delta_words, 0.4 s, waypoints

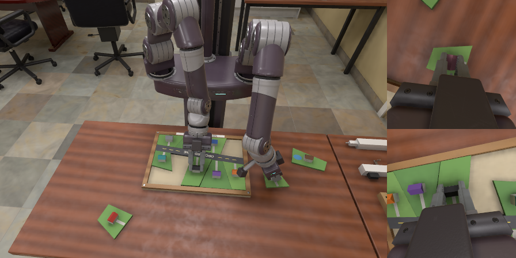R 6 682 464, -4 87 -49, -100 0 9, 28. L 281 696 439, 47 88 8, 17 0 -99, 20. Base. Camera 725, 0 73 69, 100 1 0

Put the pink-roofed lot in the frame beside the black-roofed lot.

R right 1 down 3 tipaway 1 close 28 L up 24 tipaway 0 close 20 B500500500
